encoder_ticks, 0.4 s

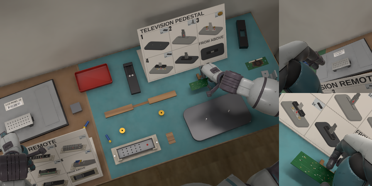R joints 130 98 -91 127 62 -65 50, 602 -518 52, 2 -1 -100, 97 -25 2, 19, tips 24 30 134, 26 85 135, 9 55 79. L joints 113 46 -27 105 61 -115 33, 740 329 337, 0 0 -100, -100 0 0, 119, tips 21 14 152, 30 -130 154, 6 -130 154. Torso joints 255. Base. Camera 156 164 1757, 32 -21 -92, -61 -79 -3
3527,3158,1012,3488,2759,1310,2613,19,24,30,134,26,85,135,9,55,79,3328,2577,1741,3248,2737,737,2425,119,21,14,152,30,-130,154,6,-130,154,255,0,0,2048

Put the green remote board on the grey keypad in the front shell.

3514,3053,1057,3524,2735,1220,2733,5,24,35,132,27,78,133,9,56,79,3328,2577,1741,3249,2738,737,2426,119,21,14,152,30,-130,154,6,-130,154,255,0,0,2048
